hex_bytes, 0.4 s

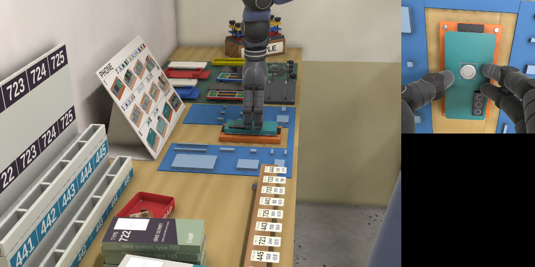R 133 602 1420, 0 100 0, -19 0 -98, 38, tips 0 -31 177, 15 29 178, -15 29 178. Camera 657, -1 41 91, 100 4 0

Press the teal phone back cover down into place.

8078018618017F87FFBF6800800800800800800800800800
